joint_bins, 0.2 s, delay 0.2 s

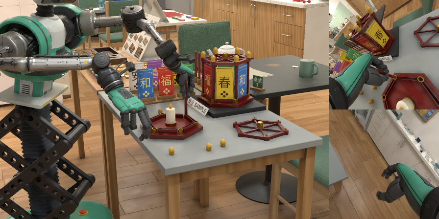R joints -19 93 26 110 59 -64 60, 512 -462 914, 1 -1 -100, 87 -50 2, 50, tips 15 14 124, 24 79 125, 6 80 125, -10 40 66, -22 39 59. L joints 107 7 -108 71 73 -98 123, 589 48 879, -3 1 -100, -48 -88 1, 3, tips 15 -39 124, 24 -54 124, 6 -58 125, -10 -43 56, -22 -41 51. Torso joints 205. Base. Camera 830 -1666 1398, -18 93 -32, 98 18 -3

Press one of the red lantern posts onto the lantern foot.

128 128 128 128 128 128 128 135 128 128 128 128 128 128 128 128 128 128 128 128 128 128 128 126 127 127 127 127 129 128 0 128 128 128 128 128 128 128 128 128 128 128 128 128 128 128 128 128 128 128
